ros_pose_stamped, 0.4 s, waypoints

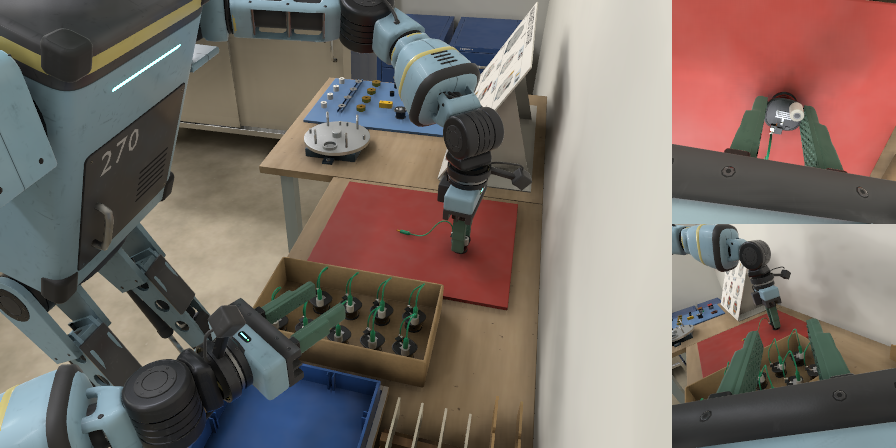R 460 -192 181, 50 86 0, 86 -50 0, 43. L 593 168 35, 0 0 -100, -13 -99 0, 32. Base. Camera 644 -653 667, -26 76 -60, 95 30 -4
right_pose: {position: {x: 0.4602, y: -0.1916, z: 0.1807}, orientation: {x: -0.612, y: -0.354, z: -0.614, w: 0.352}}
right_gripper: {position: 0.0433}
left_pose: {position: {x: 0.5934, y: 0.1684, z: 0.0347}, orientation: {x: -0.998, y: 0.067, z: -0.002, w: 0.002}}
left_gripper: {position: 0.0324}
base: {forward: 0.0000, left: 0.0000, turn_left: 0.000}

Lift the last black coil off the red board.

right_pose: {position: {x: 0.4601, y: -0.1916, z: 0.1809}, orientation: {x: -0.611, y: -0.354, z: -0.614, w: 0.352}}
left_pose: {position: {x: 0.5886, y: 0.1586, z: 0.1220}, orientation: {x: -0.997, y: 0.075, z: -0.004, w: 0.001}}
left_gripper: {position: 0.0009}
